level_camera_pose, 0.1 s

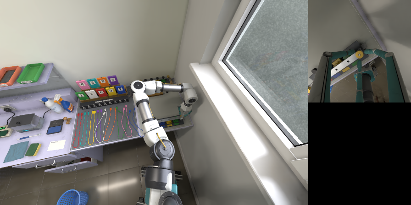R 248 926 473, 0 100 0, 57 0 -82, 36, tips 0 -25 199, 21 12 199, -22 12 200. Base. Head -84 56. Camera 997, 0 83 55, 100 0 0
R562732368500600500557500418036t500500500i500500500m500500500 B500500500 E500500

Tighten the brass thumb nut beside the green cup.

R562733368500600500557500418036
